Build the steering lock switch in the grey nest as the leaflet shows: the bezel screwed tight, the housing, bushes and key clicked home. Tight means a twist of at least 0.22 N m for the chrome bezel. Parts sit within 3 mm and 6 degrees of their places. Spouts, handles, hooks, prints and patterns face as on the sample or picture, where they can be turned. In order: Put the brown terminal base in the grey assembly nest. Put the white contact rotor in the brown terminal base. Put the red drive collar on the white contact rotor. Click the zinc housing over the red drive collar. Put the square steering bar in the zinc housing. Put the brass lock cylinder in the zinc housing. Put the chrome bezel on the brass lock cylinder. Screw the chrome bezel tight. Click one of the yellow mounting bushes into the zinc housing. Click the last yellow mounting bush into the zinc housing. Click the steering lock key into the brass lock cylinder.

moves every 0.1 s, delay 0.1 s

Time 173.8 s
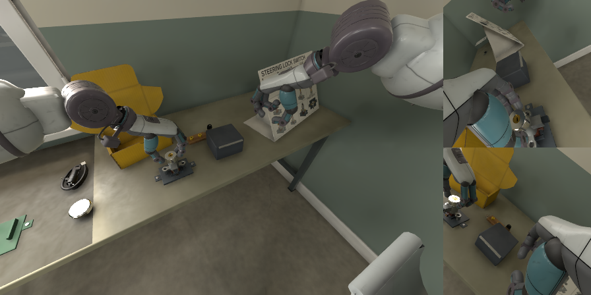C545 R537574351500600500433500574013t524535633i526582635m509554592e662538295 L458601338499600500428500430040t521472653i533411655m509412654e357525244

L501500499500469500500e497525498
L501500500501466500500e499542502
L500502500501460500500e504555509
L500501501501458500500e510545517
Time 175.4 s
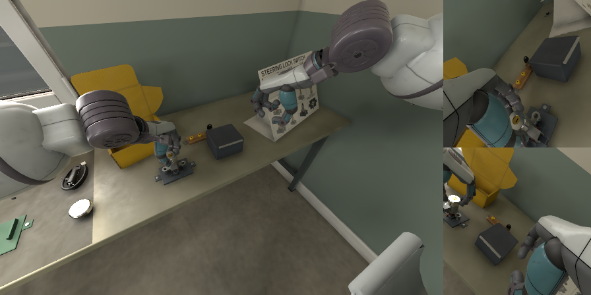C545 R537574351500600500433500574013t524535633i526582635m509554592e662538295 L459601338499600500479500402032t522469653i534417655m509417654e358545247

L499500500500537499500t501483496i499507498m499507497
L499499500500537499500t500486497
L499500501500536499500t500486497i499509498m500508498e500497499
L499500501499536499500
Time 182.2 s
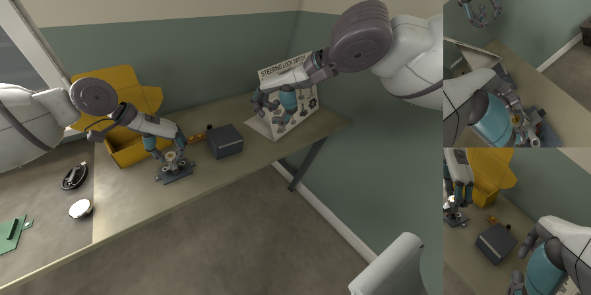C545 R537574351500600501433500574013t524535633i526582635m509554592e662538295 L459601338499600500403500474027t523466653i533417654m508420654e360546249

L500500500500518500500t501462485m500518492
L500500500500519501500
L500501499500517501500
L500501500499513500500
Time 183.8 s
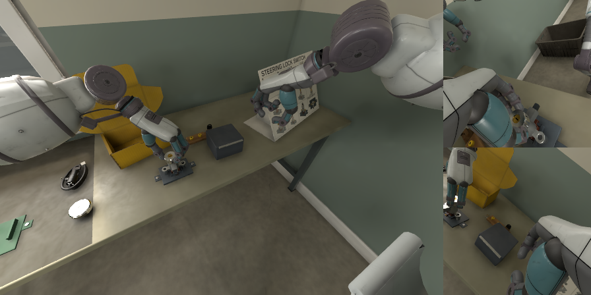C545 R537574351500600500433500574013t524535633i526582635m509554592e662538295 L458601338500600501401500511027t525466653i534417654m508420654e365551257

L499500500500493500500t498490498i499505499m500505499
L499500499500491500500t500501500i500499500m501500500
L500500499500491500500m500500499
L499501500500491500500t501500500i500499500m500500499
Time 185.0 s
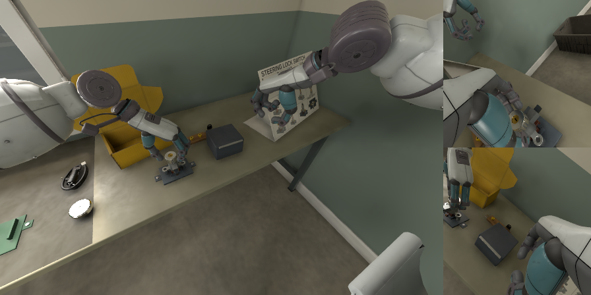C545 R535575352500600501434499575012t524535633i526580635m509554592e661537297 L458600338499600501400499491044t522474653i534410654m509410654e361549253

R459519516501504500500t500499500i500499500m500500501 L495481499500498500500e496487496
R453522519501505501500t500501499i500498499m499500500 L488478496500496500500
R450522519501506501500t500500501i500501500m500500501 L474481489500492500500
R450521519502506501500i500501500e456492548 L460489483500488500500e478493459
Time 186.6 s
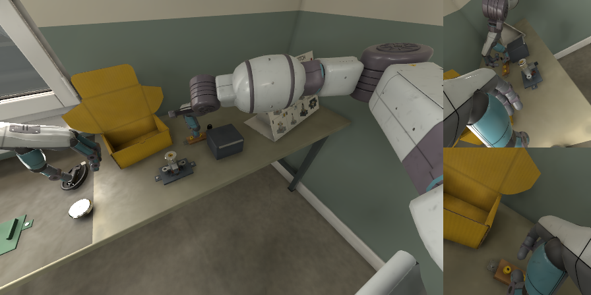C545 R470611380498600504455495589010t524536634i526580635m509554592e598539350 L403590315500600501423501437043t522474653i534410654m509410655e343541195

L500500500
hold
R500502501
R498511504
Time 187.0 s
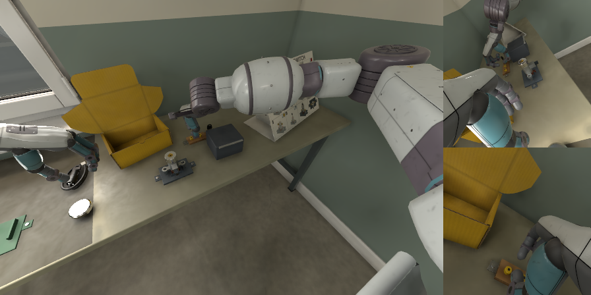C545 R470612381497600505455494589010t524536634i526580635m509554592e598540350 L403590315500600501422500437043t522474653i534410654m509410655e343541195

R497520507
R497525506
R498522504e496508501
R499514501
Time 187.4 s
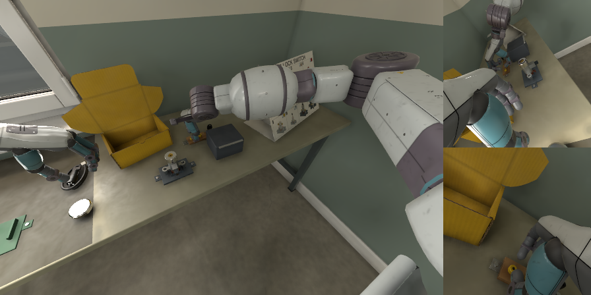C545 R469621383498600505455495589010t524536634i526580635m509554592e596544350 L403590315500600500422500437043t522474653i534410654m509410655e343541195

hold
R500500499
hold
Rt500502499i500499500
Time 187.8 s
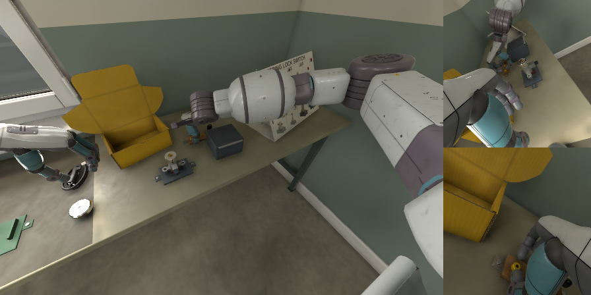C545 R469622383498600505455494589010t524536634i526580635m509554592e596544351 L403590315500600500422500437043t522474653i534410654m509410655e343541195

Rt500505499i501495500
Rt500505500
Ri500495500
Rt500497500i500496500
Ri500496501
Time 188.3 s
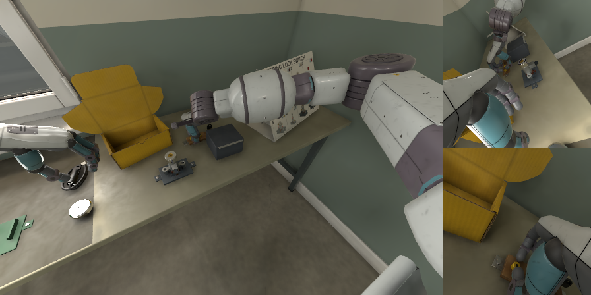C545 R469622383497600505455494589003t524541633i527574635m509554592e596544351 L403590315500600501422500437043t522474653i534410654m509410655e343541196

Ri501495500
Ri501495500
Ri501495500
Rt500503500i500499499
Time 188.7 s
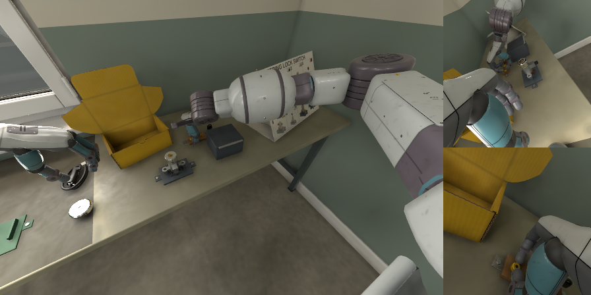C545 R469622383497600505455494589004t524537633i528569636m509554592e596544351 L403590315500600500422500437043t522474653i534410654m509410655e343541195

Rt500505499i500498498m500500498
Rm500500496
Rt501505499i501496499
Rt501504499i501496499m500500496
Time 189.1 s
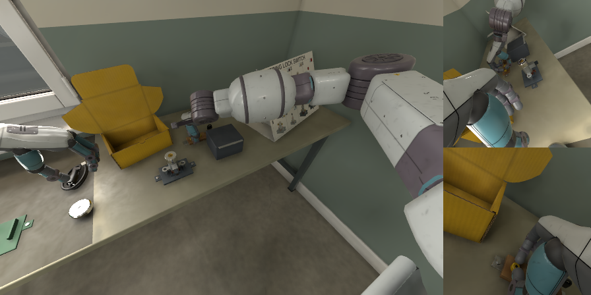C545 R469621383497600505455494589002t524540633i527569635m509554590e596544351 L403590315500600501422500437043t522474653i534410654m509410655e343541195

Rt501505499i501496498m500500496
Rt501505498i501495497m500500496
Rt501506498m500500496
hold
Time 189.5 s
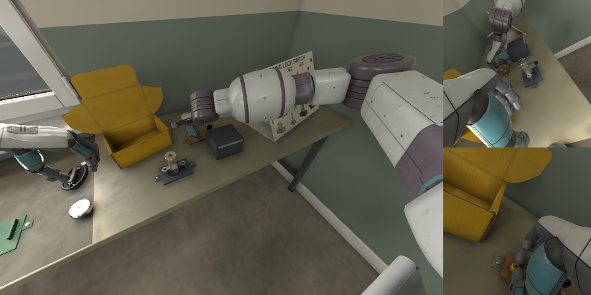C545 R469621383497600505455494589001t524540633i528569635m509554585e596544351 L403590315500600501422500437043t522474653i534410654m509410655e343541195

R500496500t501507497i501494497m500500497
R500489499
R499482495501499500500m500501497
R499479488501498500500
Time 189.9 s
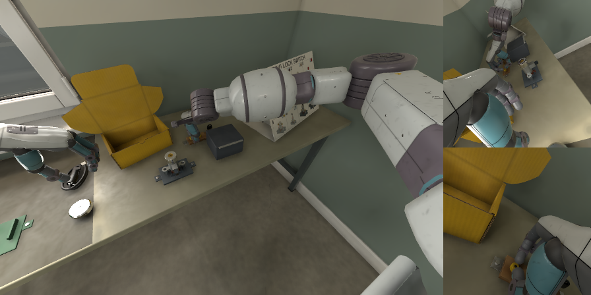C545 R469619382497600505455494589001t524540633i528569635m509555581e597543350 L403590315500600500422500437043t522474653i534410654m509410655e343541195

R499481472500495500500e507491498
R498485457500491500500e506490498
R498488447500489500500e506491498
R497489445500489499500
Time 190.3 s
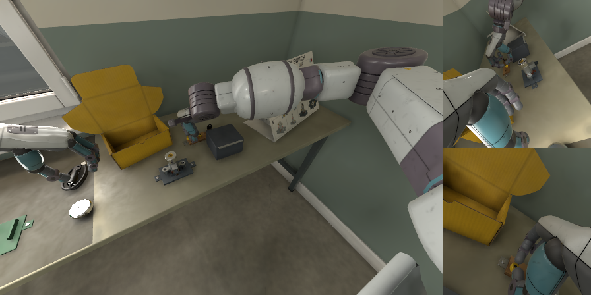C545 R468611370497600506447493584002t524540633i528569636m509555579e599539350 L403590315500600500422500437043t522474653i534410654m509410655e343541195

R497490446499489499500
R497494451499490500500
R498504465499493500500e499502501
R499512480499496500500e498503501
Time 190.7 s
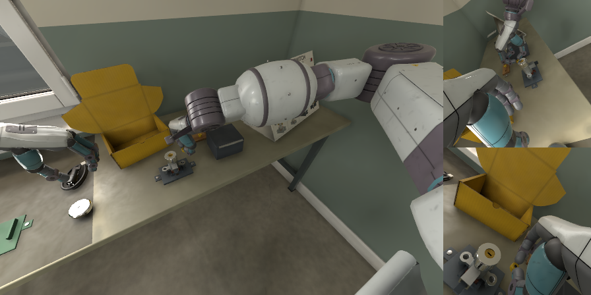C545 R467607349496600505435493576002t524540633i528569636m509555579e599539350 L403590315500600501422500437043t522474653i534410654m509410655e343541195

R499511493
hold
hold
hold
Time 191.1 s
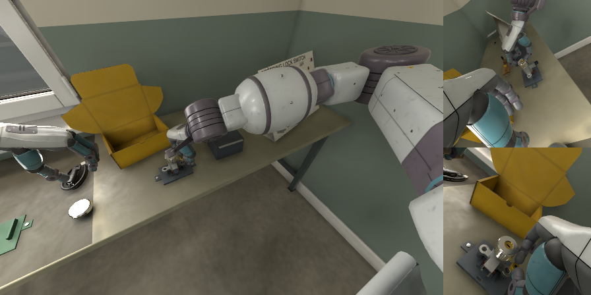C545 R467611345496600505434494574002t524540633i528569636m509555579e599540350 L403590315500600500422500437043t522474653i534410654m509410655e343541195

R500501500
R499502499498500501500
R499503498497500502500
R499503498
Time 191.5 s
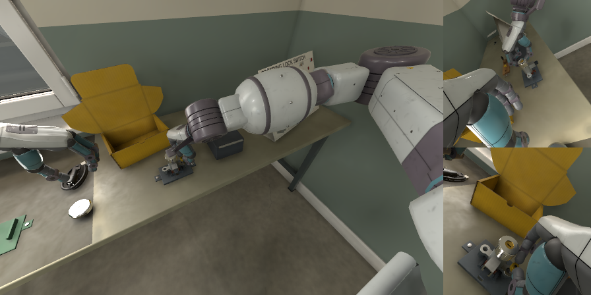C545 R466612345495600502434495575002t524540633i528569636m509555579e599541349 L403590315500600500422500437043t522474653i534410654m509410655e343541195

R499504498498500501500
R499504499
R499505500
R500505501
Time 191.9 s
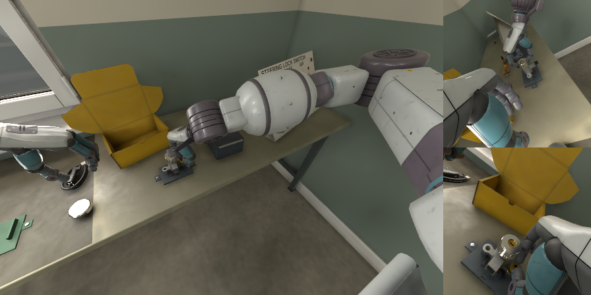C545 R466613344494600501434496575002t524540633i528569636m509555579e600542349 L403590315500600500422500437043t522474653i534410654m509410655e343541195

R500505500
R500505500
R500505500
hold
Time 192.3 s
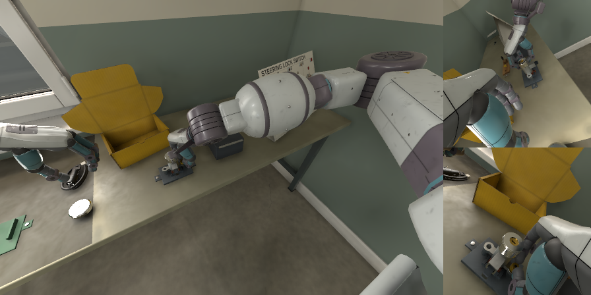C545 R466615344494600501434495575002t524540633i528569635m509555579e599543349 L403590315500600501422500437043t522474653i534410654m509410655e343541195

hold
R500500500
hold
hold
hold
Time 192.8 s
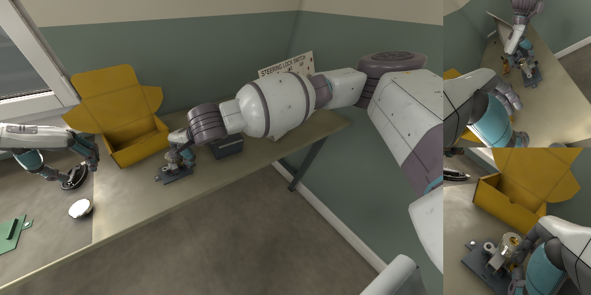C545 R466615344494600501434495575002t524540633i528569635m509555579e600543349 L403590315500600500422500437043t522474653i534410654m509410655e343541195

hold
hold
Rt502513494i501489495m500500501
R500501500t503521489i503482489
R500504500t504525486i505478486
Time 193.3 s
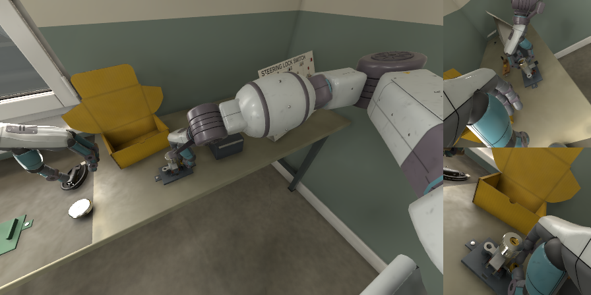C545 R466615344494600501434495575001t524540633i527569636m509555580e599543349 L403590315500600501422500437043t522474653i534410654m509410655e343541195

R500507500t504526486i505477485m500500499
R500510500
R500513500
R500517500i505476484
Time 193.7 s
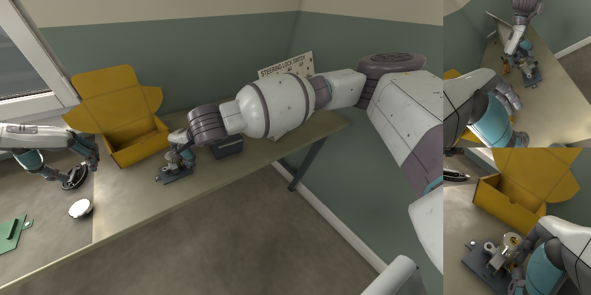C545 R466615345493600501434495575001t524541633i527569636m509555579e599544350 L403590315500600501422500437043t522474653i534410654m509410655e343541196

R500519500
R499519500
hold
hold
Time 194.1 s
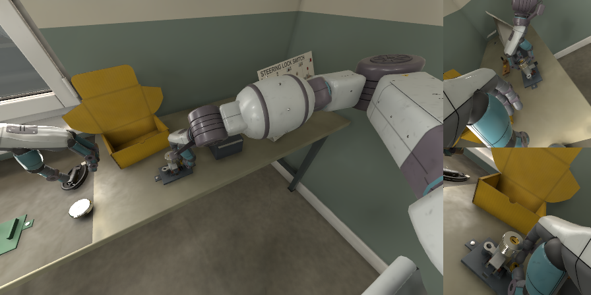C545 R465615345492600501434494575002t524540633i528569635m509555579e599544350 L403590316500600501422500437043t522474653i534410654m509410655e343541196

R500510500500500499500t501514495i502487494
R500502500500500500500t500501500i500499500
R500501500t500499500i500501500
R500500499501500500500
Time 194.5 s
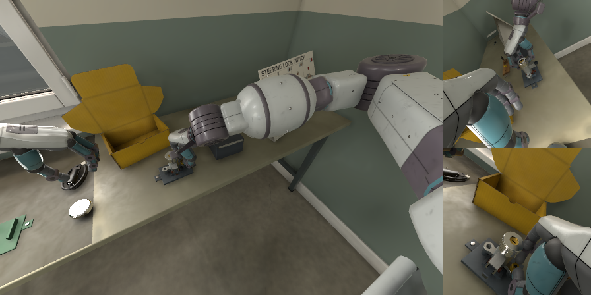C545 R466615344492600500434495575002t524540633i527569635m509555579e601544349 L403590315500600500422500437043t522474653i534410654m509410655e343541195

Rt500498500i500502500
Ri500502500
Rt500495500i499506500m500499503
Ri499509500m500499507
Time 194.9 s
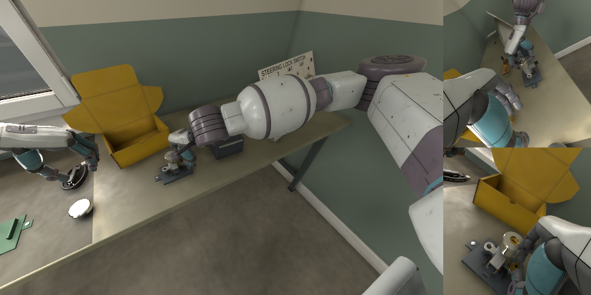C545 R466615344492600501434494575008t524536633i527574635m509555581e600544349 L403590315500600501422500437043t522474653i534410654m509410655e343541195

Rm500498509
Rt500501500m500500508
Rm500501506 Lt500501501i500498501m500501499
Lt499509502i498488503m499512493
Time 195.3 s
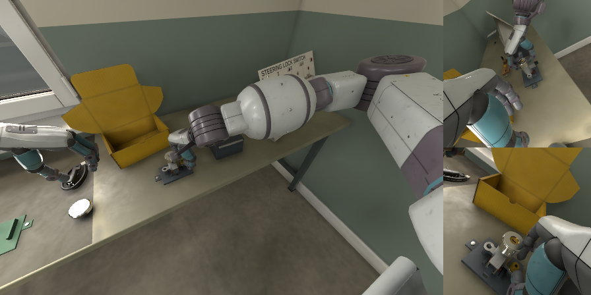C545 R466615344492600501434494575011t524536633i526579635m509554590e600544349 L403590315500600501422500437044t522474653i534410655m509410655e343541195

Rt501501500m500500502 Lt499523502i495474502m498530472
Lt500532499i493468498m499530455
Lt501529497i491476496m498519455
Lt500518496i492486496m501506470
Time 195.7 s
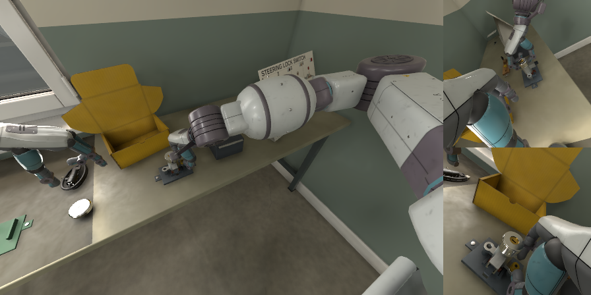C545 R466615344492600501434494575010t524536633i526579635m509554592e600544349 L403590315500600501422500437076t521507654i526376655m507444608e343541195

Lt500507498
Lm501500494
hold
R500497500e500496500 L506501505500498500500t500495501i500503501
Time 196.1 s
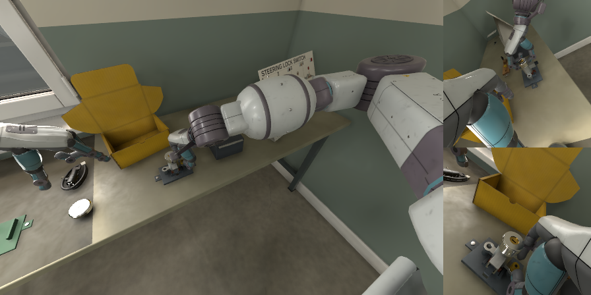C545 R466615344492600501434494575010t524536633i526579635m509554592e600544349 L403590315500600501422500437085t521513652i522371653m509445594e343541195

R500490500e500492500 L516504515500495500500t500492501i500507501
R507481501e508487497 L525506524500492500500t500490501i500509501
R518474502e521484492 L530507529501491499500t500490500i500509500
R531471503500500499500 L532506530501490499500t500490500i500506499
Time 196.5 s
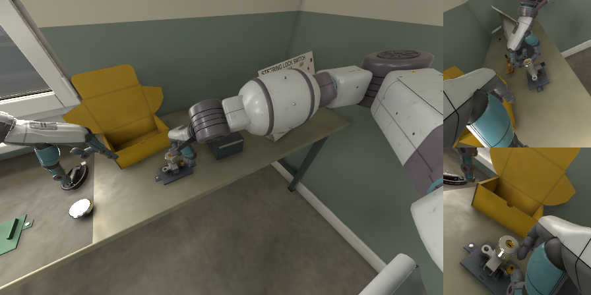C545 R469608344493600501434494575010t524536633i526579635m509554592e604540347 L412592324501600500429501430067t522502653i522384657m509445593e344541204

R541471504 L533506529501489500500t500490500
R548473504499500498500 L533506529501489500500t500490500i500505499e507498535
R550476504 L533506530502490500500t500490496i499507499e508497535
R550476505499500498500 L533506530502490499500t501489489i500510495e511498538
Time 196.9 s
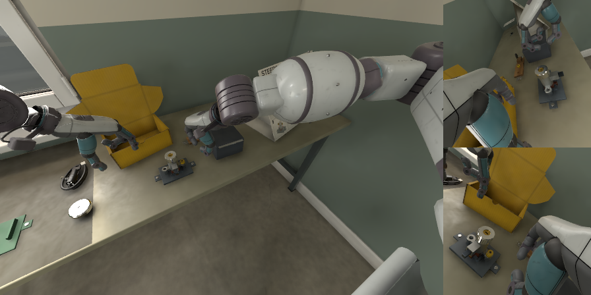C545 R487597346494600501434495575010t524536633i526579635m509554592e624535337 L425595336501600501440501420049t522488652i522392655m509445593e347540219

R550477505 L532508530501489499500t502490484i501510490
R549476505499500498500 L532507530501489500500t502493487i502509486
R549477504499500498500 L532508530501489500500t501494491i502508486
R550476505 L532507530502490500500t500492495i502509491e517502539
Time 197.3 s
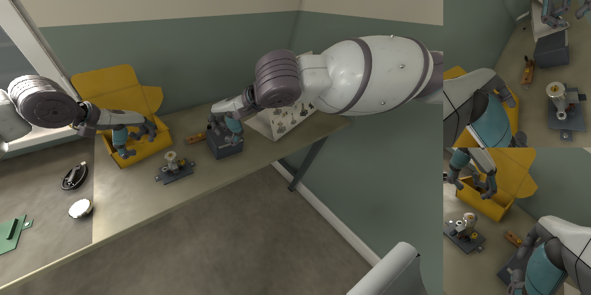C545 R508588348496600501434497575010t524536633i526579635m509554592e643534320 L438598348501600502453502412030t524477636i524406639m509445593e352541235

R550476505500500498500 L532508530502490500500t500490497i502509496e518502538
R548477505 L533506530501489500500t500492499i501509499e520503539
R546478504499500498500 L533507530501489500500e522506539
R540482504499500498500 L532507530501489500500t500499500i500505500e524505539
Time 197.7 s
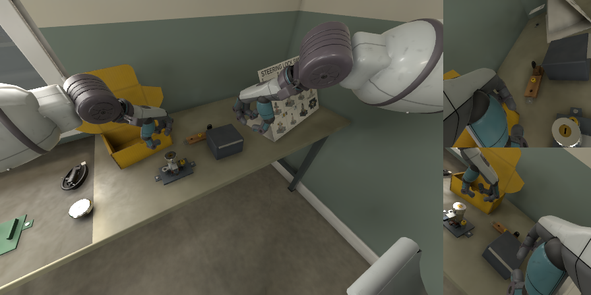C545 R528578350498600501434498575010t524536633i526579635m509554592e658536302 L451601360501600503467503406015t524467633i526417635m509445593e360543252

R530486503 L532507530502490500500i500503500e526506538
R518491502 L532507530502490500500t500499500e528507537
R508496501 L532507531501489500500t500497500e530507537
L531509530501489500500t501498499i501504499m500500499e532507536
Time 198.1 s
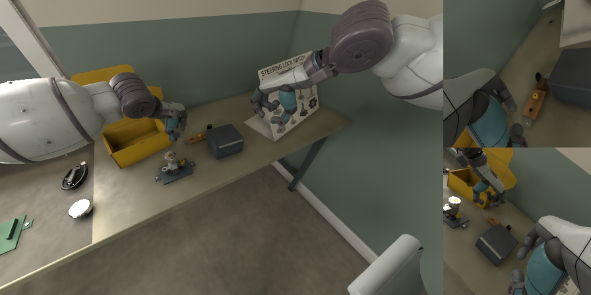C545 R537574351499600500434499575010t524536633i526579635m509554592e662538295 L466604374501600504483504401011t524465633i526420635m509445593e372545267

R500501501 L531511529501490501500t500499500i500501500m500501500e533508534
L526512524502491501500i500501500e529508528
L519514517501494500500t500499501i500498501
L510513510501496500500t500499500
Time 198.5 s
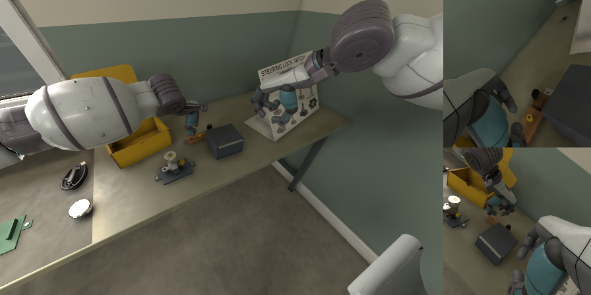C545 R537574351500600500434500575010t524536633i526579635m509554592e662538295 L475608382501600505493505400010t524464633i526422635m509446593e383548278

Li500499500m500499500
hold
hold
hold
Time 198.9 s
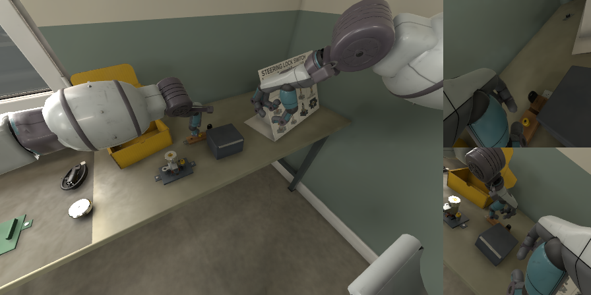C545 R537573351500600500434499575010t524536633i526579635m509554592e662538295 L476610384500600506495506400010t524463633i526421635m509445593e385549279

R500500500 L501511505
L502522509500501500500
L502528508
L500523505e504510501
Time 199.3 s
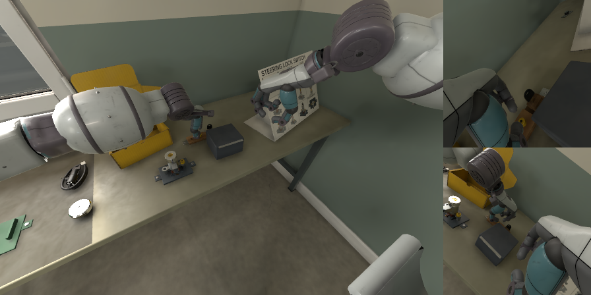C545 R537574351500600500434499575010t524536633i526579635m509554592e662538295 L476617386500600505494505400010t524463633i526421635m509445593e387554280

L500514501e502505500
hold
hold
hold
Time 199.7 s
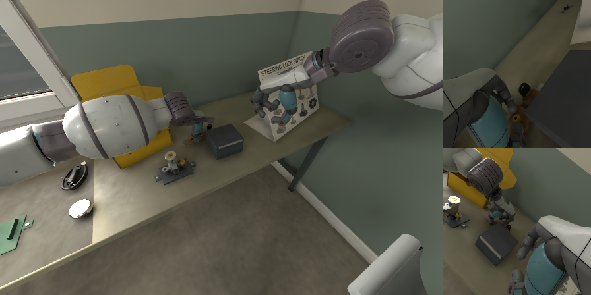C545 R537574351499600500434499575010t524536633i526579635m509554592e662538295 L476621386501600506494506400010t524463633i526421635m509445593e387555281

L500500500t500499500i500502500
Lt500495500i501505500
hold
Li500505500
Lt500498500i500505500
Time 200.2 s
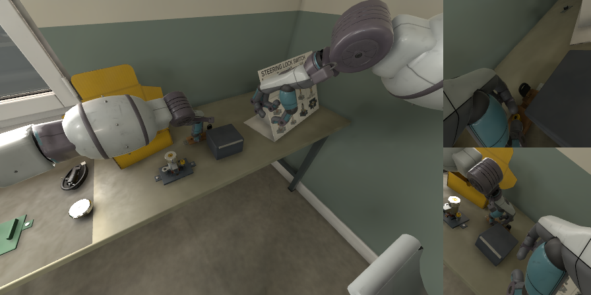C545 R537574351499600500434499575010t524536633i526579635m509554592e662538295 L476621386501600506494506400003t524459633i527426635m509445593e387555281

Lt500503500i500505500
Lt500500499i500501499m500500499
Lt500497498i500502498m500500497
Lt501493497i501503497m500501496
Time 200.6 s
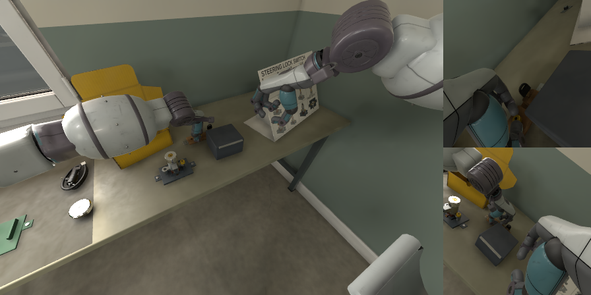C545 R537574351499600500434499575010t524536633i526579635m509554592e662538295 L476621386501600506494506400003t524460633i527428635m509445592e387555281

Lt500497499i500501499m500500496
Lt500497500i500502500m500500496
Lm500500496
Lm500500497
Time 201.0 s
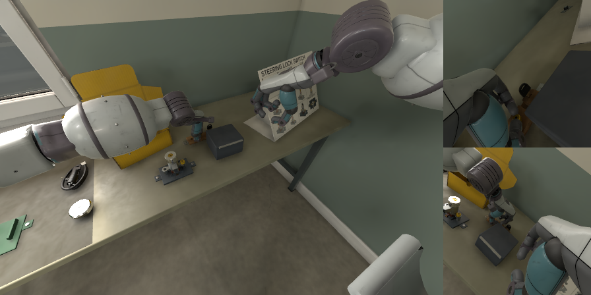C545 R537574351499600500434499575010t524536633i526579635m509554592e662538295 L476620386501600506494506400001t524458633i527428635m509445586e387555281

Lt501497499i501503499
hold
L500501500
L500496500
L500490500
L498483498
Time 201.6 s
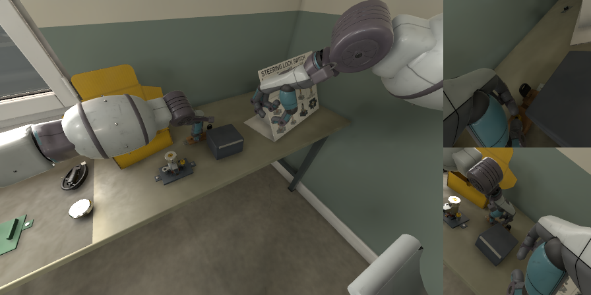C545 R537574351499600500434499575010t524536633i526579635m509554592e662538295 L476619386501600506494506400001t525458633i528429635m509445585e387555281

L494480494500499500500t500495498i500504498m500500499
L484479483500497500500m500500498e484488488
L475480471499495500500t501494498i501505498m500500497e474485479
L470479464499495500500i501506498m500499497e469485472
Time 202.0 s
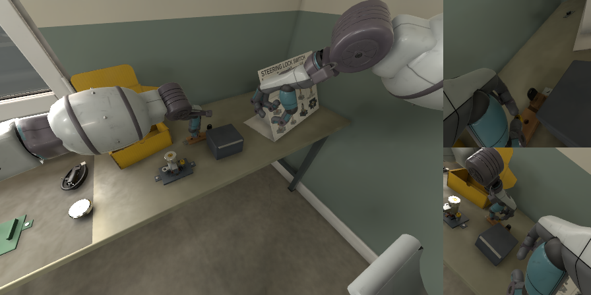C545 R537574351499600500434499575010t524536633i526579635m509554592e662538294 L472612382500600506497506400001t524458633i527429635m509445583e380550275

L469477462499495500500t501493497m500499497e469487469
L467477463499494500500e469486467
L466480463499494500500e471487466
L468481461499494500500e473487465
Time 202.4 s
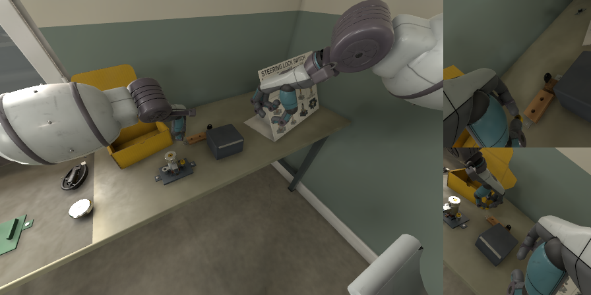C545 R537574351499600500434499575010t524536633i526579635m509554592e662538295 L459602367500600506505506400001t524458633i527429636m509444580e368544262

L473483457499494500500e475489465
L479495453499494500500m500500499e478496466
L486508452499494500500e482504469
L496520456499494500500e489512478
